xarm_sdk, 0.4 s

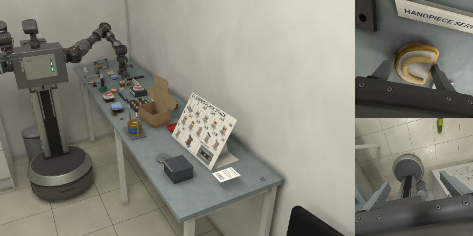R 342 -181 350, 0 0 -100, 0 -100 0, 110. L 48 639 18, 0 1 -100, 100 -3 0, 77. Base. Camera 2586 -150 1039, -79 40 -46, 46 89 -1
right.set_servo_cartesian([341.7, -181.2, 349.9, -179.9, -0.1, 0.0])
right.set_gripper_position(850)
left.set_servo_cartesian([47.9, 639.5, 17.9, 180.0, -0.4, 88.1])
left.set_gripper_position(594)
base.move(0.0, 0.0, 0.0)

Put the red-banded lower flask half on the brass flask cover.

right.set_servo_cartesian([341.6, -181.3, 349.9, -179.9, -0.1, 0.0])
left.set_servo_cartesian([56.7, 636.7, 77.2, 180.0, -0.3, 90.2])
left.set_gripper_position(474)
base.move(-0.1, 0.0, 0.0)
